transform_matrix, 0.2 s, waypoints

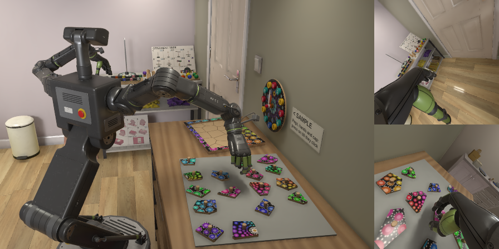R 66 -741 80, 0 0 -100, -71 -70 0, 25, tips 15 27 125, 24 67 126, 7 67 125, -10 40 66, -21 39 60. L 411 269 235, 0 0 -100, -100 0 0, 96, tips 15 12 123, 21 -106 124, 4 -106 125, -13 -107 122, -28 -104 102. Base. Camera -999 -1102 748, 80 45 -40, 49 -87 0
right matrix: 0.700 -0.714 0.005 0.066 -0.714 -0.700 -0.002 -0.741 0.005 -0.002 -1.000 0.080; gripper: 0.025; thumb: 0.015 0.027 0.125; index: 0.024 0.067 0.126; middle: 0.007 0.067 0.125; ring: -0.010 0.040 0.066; little: -0.021 0.039 0.060
left matrix: 0.000 -1.000 -0.002 0.411 -1.000 0.000 -0.001 0.269 0.001 0.002 -1.000 0.235; gripper: 0.096; thumb: 0.015 0.012 0.123; index: 0.021 -0.106 0.124; middle: 0.004 -0.106 0.125; ring: -0.013 -0.107 0.122; little: -0.028 -0.104 0.102
base: 0.000 0.000 0.000

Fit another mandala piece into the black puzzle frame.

right matrix: 0.645 -0.765 -0.003 -0.004 -0.765 -0.645 0.005 -0.732 -0.006 -0.001 -1.000 0.077; gripper: 0.026; middle: 0.007 0.068 0.125
left matrix: 0.000 -1.000 -0.002 0.412 -1.000 0.000 -0.002 0.269 0.002 0.002 -1.000 0.235
